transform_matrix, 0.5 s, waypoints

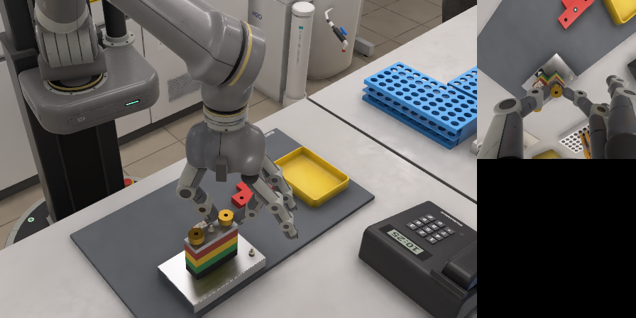R 699 27 133, 1 0 -100, 60 80 0, 21, tips 0 -24 175, 30 100 175, 0 21 177, -30 101 173. Base. Camera 1232 -297 769, -64 41 -65, 53 85 2
matrix: -0.801 0.598 0.006 0.699 0.598 0.801 0.001 0.027 -0.004 0.004 -1.000 0.133; gripper: 0.021; thumb: 0.000 -0.024 0.175; index: 0.030 0.100 0.175; middle: 0.000 0.021 0.177; ring: -0.030 0.101 0.173
base: 0.000 0.000 0.000

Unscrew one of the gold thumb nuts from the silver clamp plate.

matrix: 0.051 0.999 0.006 0.698 0.999 -0.051 -0.002 0.027 -0.002 0.006 -1.000 0.133; gripper: 0.030; thumb: 0.000 -0.028 0.175; index: 0.030 0.114 0.165; middle: 0.000 0.026 0.178; ring: -0.030 0.116 0.165
